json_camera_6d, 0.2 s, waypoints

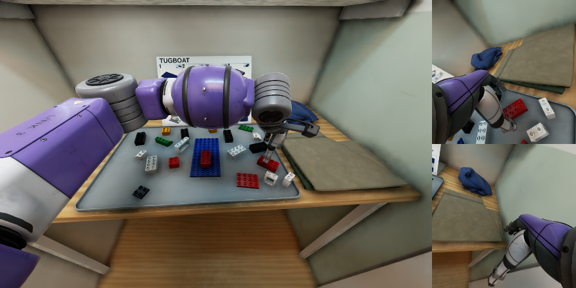R 450 56 253, 0 77 64, 48 -56 68, 96, tips 15 -12 123, 21 106 124, 4 106 125, -13 107 122. L 173 23 445, -1 77 63, -60 50 -62, 72, tips 15 -3 124, 24 -90 125, 6 -90 126, -10 -40 66. Base. Head 21 39. Camera 370, 0 -77 -63
{"right": {"position": [0.450, 0.056, 0.253], "rotation": [-0.879, -0.304, 0.368, 0.477, -0.559, 0.678], "gripper": 0.096, "thumb": [0.015, -0.012, 0.123], "index": [0.021, 0.106, 0.124], "middle": [0.004, 0.106, 0.125], "ring": [-0.013, 0.107, 0.122]}, "left": {"position": [0.173, 0.023, 0.445], "rotation": [0.799, 0.386, -0.462, -0.602, 0.502, -0.621], "gripper": 0.072, "thumb": [0.015, -0.003, 0.124], "index": [0.024, -0.090, 0.125], "middle": [0.006, -0.090, 0.126], "ring": [-0.010, -0.040, 0.066]}, "base": [0.000, 0.000, 0.000], "head": [0.360, 0.688]}

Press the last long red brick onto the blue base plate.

{"right": {"position": [0.450, 0.056, 0.253], "rotation": [-0.879, -0.304, 0.367, 0.477, -0.559, 0.678], "gripper": 0.096, "thumb": [0.015, -0.012, 0.123], "index": [0.021, 0.106, 0.124], "middle": [0.004, 0.106, 0.125], "ring": [-0.013, 0.107, 0.122]}, "left": {"position": [0.173, 0.024, 0.446], "rotation": [0.797, 0.384, -0.466, -0.604, 0.504, -0.617], "gripper": 0.072, "thumb": [0.015, -0.003, 0.124], "index": [0.024, -0.090, 0.125], "middle": [0.006, -0.090, 0.126], "ring": [-0.010, -0.040, 0.066]}, "base": [0.000, 0.000, 0.000], "head": [0.360, 0.688]}
